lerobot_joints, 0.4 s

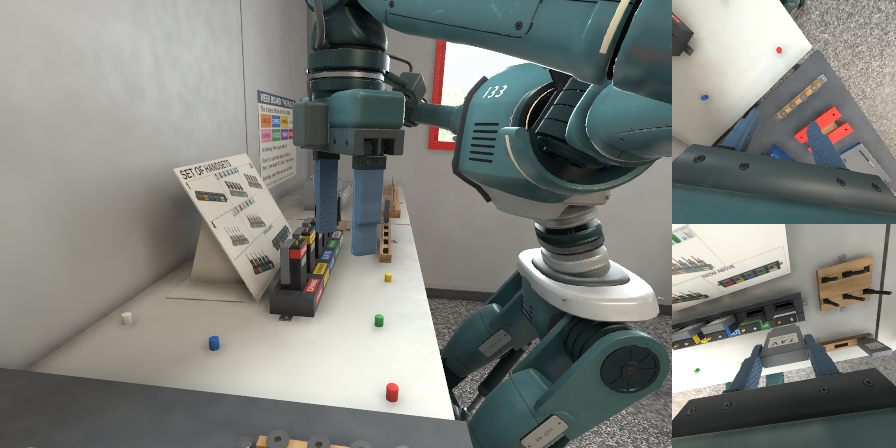R joints 101 56 -84 99 -81 104 44, 455 -288 261, 0 0 -100, 0 -100 0, 55. L joints 116 88 -95 120 101 -107 68, 327 395 252, 0 1 -100, -56 83 0, 67. Torso joints 341. Base. Camera 288 727 346, 13 -96 -26, -99 -14 2
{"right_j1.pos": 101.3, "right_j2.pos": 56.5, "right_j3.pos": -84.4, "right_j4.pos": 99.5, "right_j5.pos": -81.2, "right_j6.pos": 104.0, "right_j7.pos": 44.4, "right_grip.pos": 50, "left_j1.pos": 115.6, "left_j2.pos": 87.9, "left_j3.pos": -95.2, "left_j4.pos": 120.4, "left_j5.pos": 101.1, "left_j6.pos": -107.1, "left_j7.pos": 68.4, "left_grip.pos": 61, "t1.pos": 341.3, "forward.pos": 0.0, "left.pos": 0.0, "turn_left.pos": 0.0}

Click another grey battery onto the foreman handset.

{"right_j1.pos": 94.6, "right_j2.pos": 43.9, "right_j3.pos": -87.8, "right_j4.pos": 93.6, "right_j5.pos": -86.5, "right_j6.pos": 95.1, "right_j7.pos": 50.0, "right_grip.pos": 41, "left_j1.pos": 115.6, "left_j2.pos": 87.9, "left_j3.pos": -95.2, "left_j4.pos": 120.4, "left_j5.pos": 101.1, "left_j6.pos": -107.1, "left_j7.pos": 68.5, "left_grip.pos": 61, "t1.pos": 341.5, "forward.pos": 0.2, "left.pos": 0.1, "turn_left.pos": 0.0}
